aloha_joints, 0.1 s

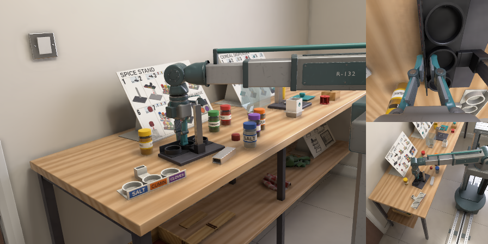R joints 65 91 114 97 0 -91 -57, 337 -606 35, 0 0 -100, 14 99 0, 10. Torso joints 623. Base. Camera 1072 121 391, -69 -67 -27, -68 73 -7
[1.131, 1.585, 0.114, 0.097, 0.005, -1.585, -0.990, 0.10, 0.623, 0.000, 0.000, 0.000]

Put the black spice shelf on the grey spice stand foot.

[1.130, 1.585, 0.114, 0.097, 0.002, -1.586, -0.989, 0.00, 0.623, 0.000, 0.000, 0.000]
